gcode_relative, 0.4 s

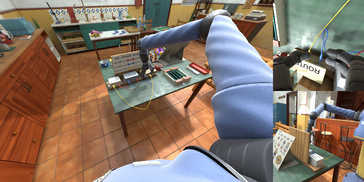R 899 -346 106, 14 -28 -95, -28 91 -31, 44, tips 0 -34 161, 15 33 163, -15 32 162. Base. Camera 137 -25 706, 67 -17 -72, -24 -97 0

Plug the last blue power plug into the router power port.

G91 G1 X-54.7 Y-9.4 Z57.7 A-5.4 B-22.0 C0.7 S58.8
M100 (thumb) 0.0 -0.8 1.3
